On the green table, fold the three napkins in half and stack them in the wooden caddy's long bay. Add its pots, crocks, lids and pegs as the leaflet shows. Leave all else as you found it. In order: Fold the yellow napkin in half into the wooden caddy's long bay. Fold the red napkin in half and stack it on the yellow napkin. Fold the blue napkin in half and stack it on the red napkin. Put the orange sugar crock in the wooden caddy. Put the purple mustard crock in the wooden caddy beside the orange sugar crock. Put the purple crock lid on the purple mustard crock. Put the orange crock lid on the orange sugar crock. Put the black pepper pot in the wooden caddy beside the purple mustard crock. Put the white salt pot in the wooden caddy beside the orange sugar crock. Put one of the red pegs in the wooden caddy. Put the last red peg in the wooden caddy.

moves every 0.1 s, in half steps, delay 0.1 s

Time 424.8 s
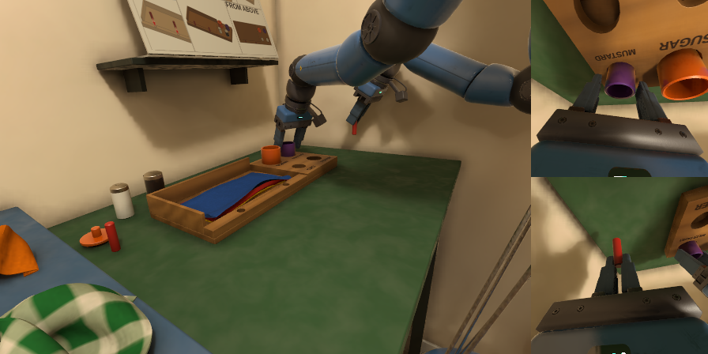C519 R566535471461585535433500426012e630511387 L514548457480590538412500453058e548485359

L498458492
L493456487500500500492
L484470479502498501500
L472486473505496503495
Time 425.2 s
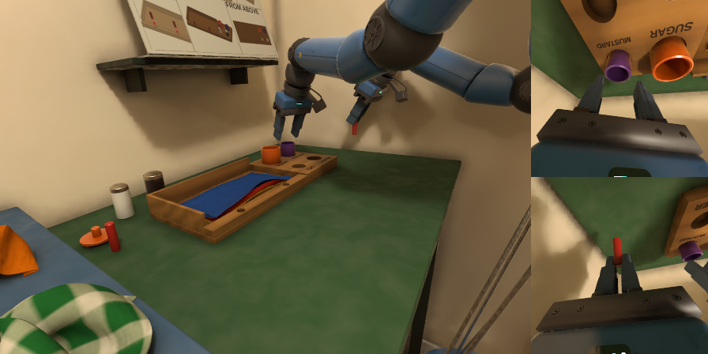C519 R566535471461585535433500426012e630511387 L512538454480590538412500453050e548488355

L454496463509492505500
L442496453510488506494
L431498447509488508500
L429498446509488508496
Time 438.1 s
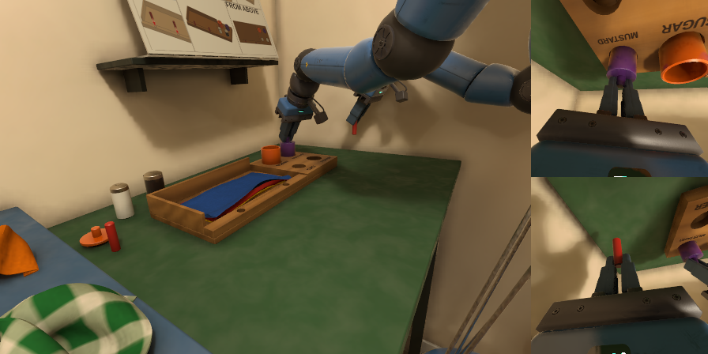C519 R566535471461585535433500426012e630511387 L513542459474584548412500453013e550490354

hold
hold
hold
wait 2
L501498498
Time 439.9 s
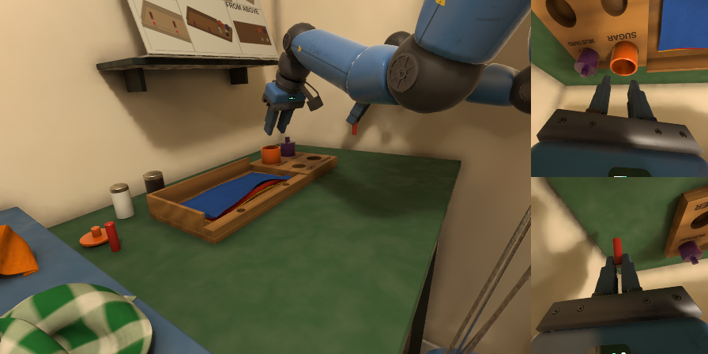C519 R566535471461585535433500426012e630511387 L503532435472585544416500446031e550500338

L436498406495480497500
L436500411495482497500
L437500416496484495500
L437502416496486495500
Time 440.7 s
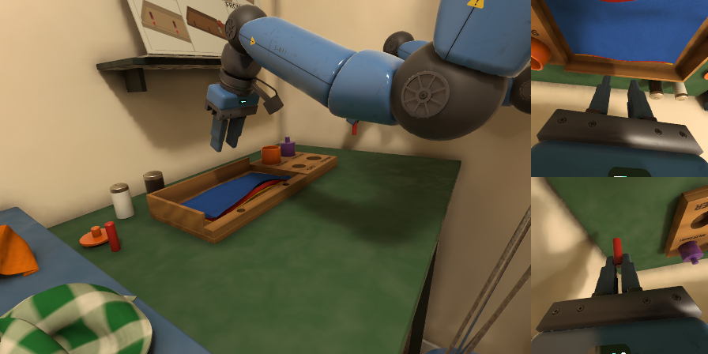C519 R566535471461585535433500426012e630511387 L472532394467589531432500427031e544505322

L431504419496488495500
L431504422495488497500
L434504426497488498500
L436506430497490498500
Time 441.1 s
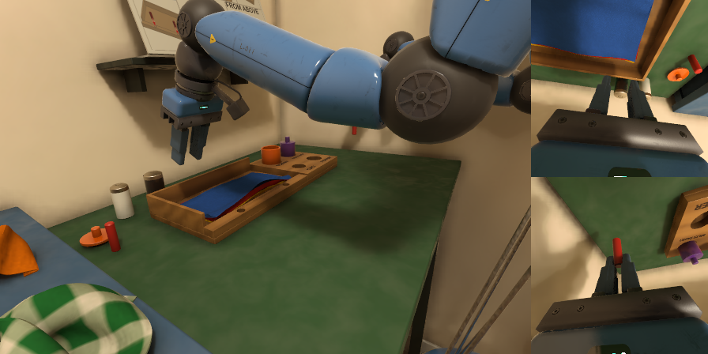C519 R566535471461585535433500426012e630511387 L459533379468591526438501422031e540504319

L438506435497490498500
L441506441497492498500
L443508447498492499500
L440516452498492499500
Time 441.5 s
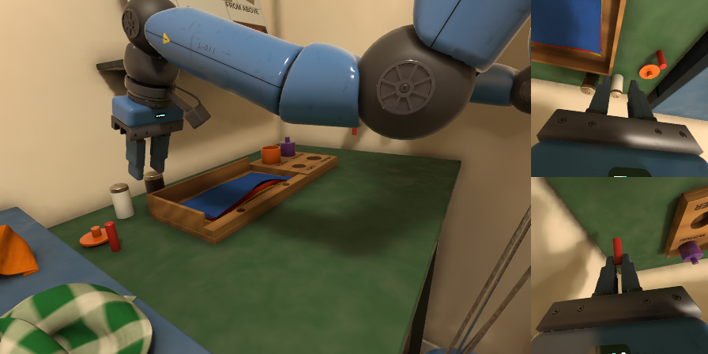C519 R566535471461585535433500426012e630511387 L443535364468592522444500417031e531502316

L436526459498494499500
L435532468498494499500
L442536476
L456538489500498500500
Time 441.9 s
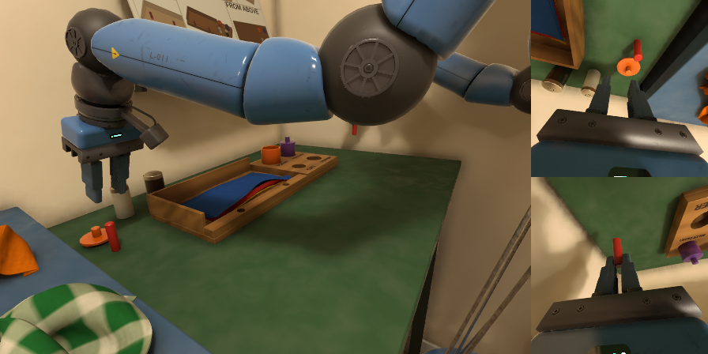C519 R566535471461585535433500426012e630511387 L429542356468593520447500415031e522497316

L470540499500498500500
L480540507
L486538508
L489532507
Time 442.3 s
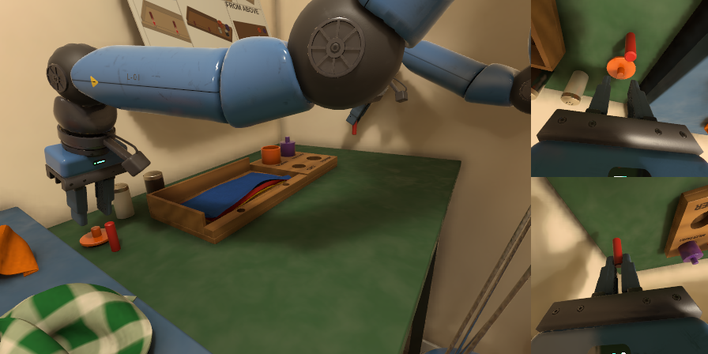C519 R566535471461585535433500426012e630511387 L424551357468593519448500415031e517494317

L492526507
L494518506
L496514502
L497508501
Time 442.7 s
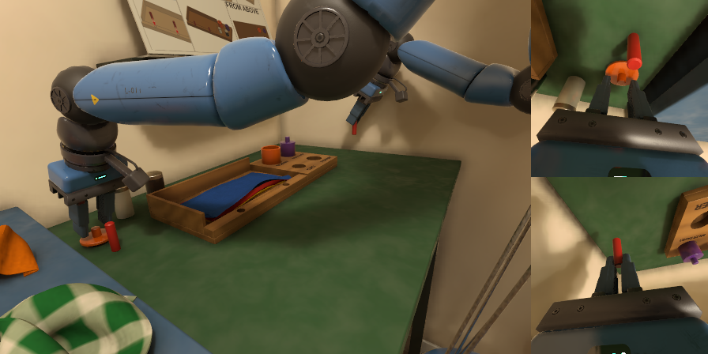C519 R566535471461585535433500426012e630511387 L422556358468593519448500415031e515492318

hold
hold
L500500500
hold
hold
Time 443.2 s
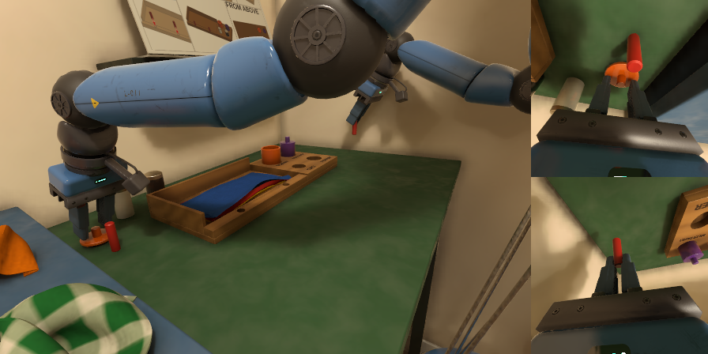C519 R566535471461585535433500426012e630511387 L422557358468593519448500415031e515492318

L500498500500500500486
hold
hold
hold
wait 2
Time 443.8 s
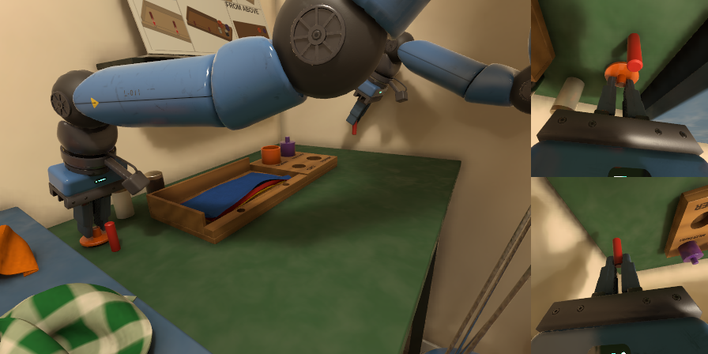C519 R566535471461585535433500426012e630511387 L422557358468593519448500415017e515492318

L500500500500500500491
hold
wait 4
L500498500
L500494500
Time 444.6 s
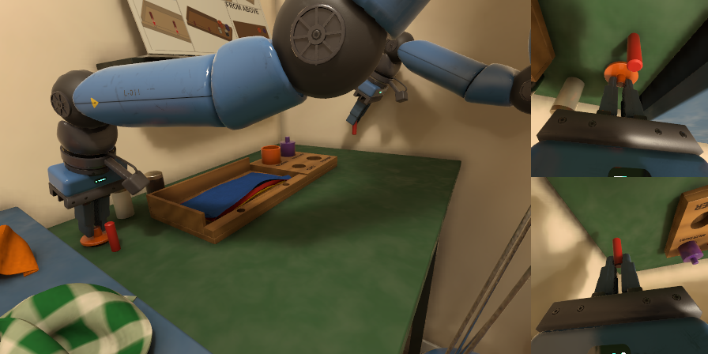C519 R566535471461585535433500426012e630511387 L422557358468593519448500415012e515492318

L499486502
L501478503
L503468502
L506460501
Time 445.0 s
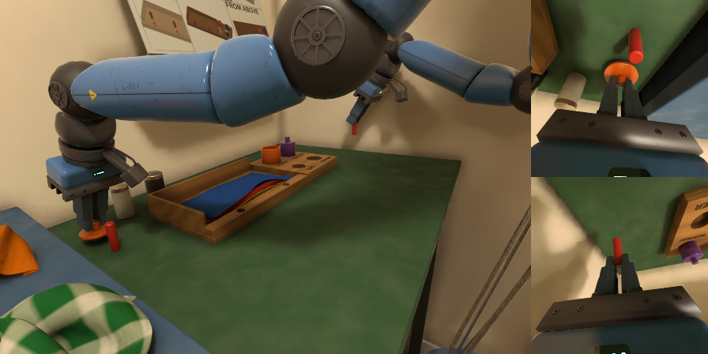C519 R566535471461585535433500426012e630511387 L422552358468593519448500415012e515493318

L512450502
L519446504500502500500
L525450505500504500500
L532458509
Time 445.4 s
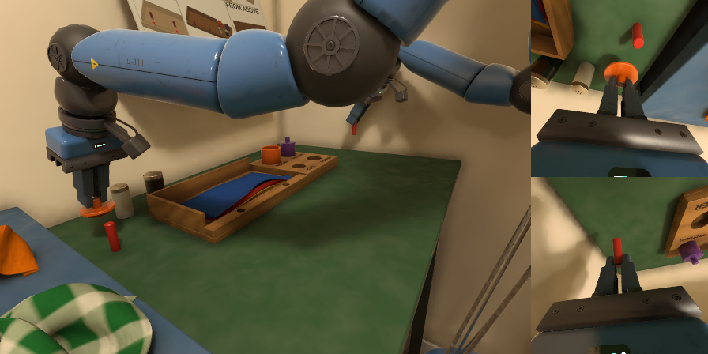C519 R566535471461585535433500426012e630511387 L425542359468593520447500415012e518494318

L551470515500504500500
L567476524500506500500
L580480534500506500500
L587484542500506500500
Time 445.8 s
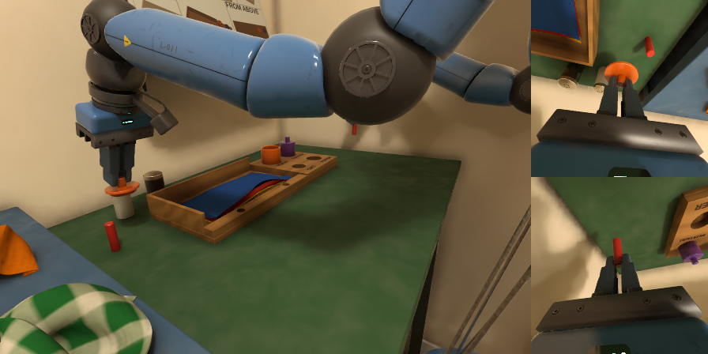C519 R566535471462585535433500426012e630511387 L437535363468593521444500417012e525499317

L581490548501508498500
L571494557501508498500
L565496564498510499500
L563498568500510500500
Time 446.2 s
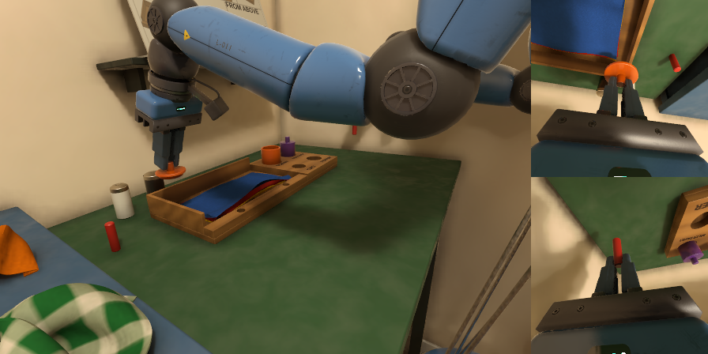C519 R566535471461585535433500426012e630511387 L457533377470593523439499421012e537503319

L564498570501512498500
L566496574501514498500
L565496576500512500500
L563498575500512500500
